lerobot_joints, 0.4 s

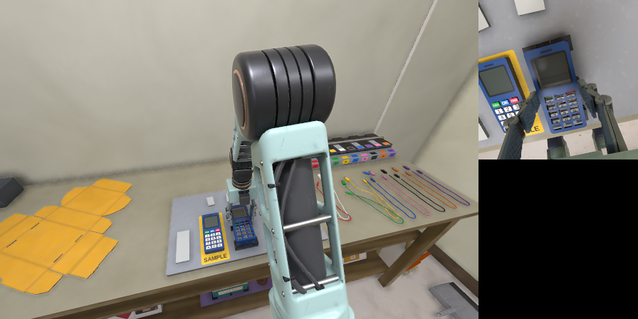R joints -9 23 -12 119 7 39 -6, 442 -10 70, 0 0 -100, -3 -100 0, 70. Torso joints 387. Base. Camera 5 113 659, 79 -21 -57, -25 -97 0
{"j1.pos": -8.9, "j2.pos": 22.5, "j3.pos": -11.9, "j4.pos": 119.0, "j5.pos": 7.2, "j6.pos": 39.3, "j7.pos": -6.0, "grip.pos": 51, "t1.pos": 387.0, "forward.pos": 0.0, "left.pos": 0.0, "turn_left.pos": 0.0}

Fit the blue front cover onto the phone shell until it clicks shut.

{"j1.pos": -8.6, "j2.pos": 24.0, "j3.pos": -11.6, "j4.pos": 119.6, "j5.pos": 7.7, "j6.pos": 36.8, "j7.pos": -6.4, "grip.pos": 44, "t1.pos": 386.9, "forward.pos": 0.0, "left.pos": 0.0, "turn_left.pos": 0.0}
